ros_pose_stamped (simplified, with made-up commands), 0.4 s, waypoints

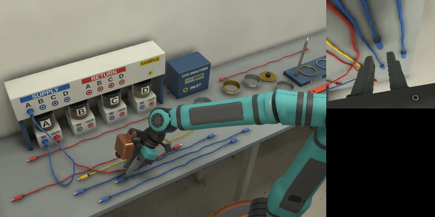R 316 452 59, -6 63 -78, -100 -9 0, 20. Camera -466 633 1056, 69 -27 -67, -36 -93 1
pose: {position: {x: 0.3164, y: 0.4521, z: 0.0589}, orientation: {x: -0.695, y: 0.637, z: 0.248, w: 0.224}}
gripper: {position: 0.0204}

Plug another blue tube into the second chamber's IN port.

pose: {position: {x: 0.3124, y: 0.4739, z: 0.0143}, orientation: {x: -0.664, y: 0.602, z: 0.328, w: 0.298}}
